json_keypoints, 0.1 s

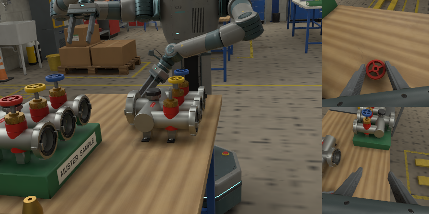R 537 -472 311, 60 -10 -79, -17 -98 0, 74. L 484 -246 28, 22 -64 -73, -95 -32 0, 56. Base. Camera 1989 -26 513, -94 -8 -33, -6 100 -6
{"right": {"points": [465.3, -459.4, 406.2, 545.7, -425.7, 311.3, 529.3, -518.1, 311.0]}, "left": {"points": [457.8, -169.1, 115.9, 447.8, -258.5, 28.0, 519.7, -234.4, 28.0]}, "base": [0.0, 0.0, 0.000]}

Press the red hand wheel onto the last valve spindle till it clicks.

{"right": {"points": [464.9, -459.4, 406.4, 545.4, -425.7, 311.5, 529.0, -518.2, 311.2]}, "left": {"points": [474.7, -162.7, 159.4, 470.9, -250.3, 71.2, 532.8, -227.8, 70.7]}, "base": [0.0, 0.1, 0.000]}
